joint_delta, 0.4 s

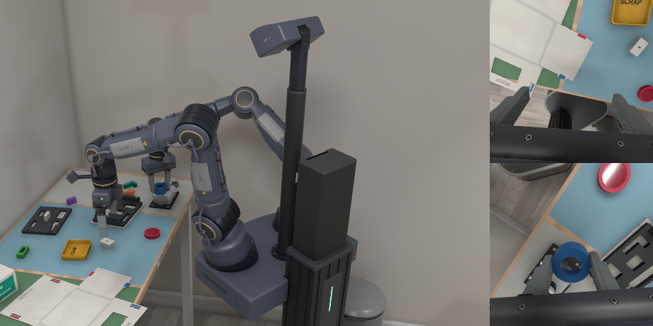R joints -24 64 28 66 -42 74 -113, 492 122 114, 0 0 -100, 14 99 0, 47. L joints 18 -9 -16 111 -21 67 21, 264 435 214, 0 0 -100, 75 -66 0, 110. Torso joints 488. Base. Camera -995 1023 1089, 67 -59 -45, -65 -76 3

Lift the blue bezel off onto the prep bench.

R437534453549524418865488 L500501500502500497501500 T501
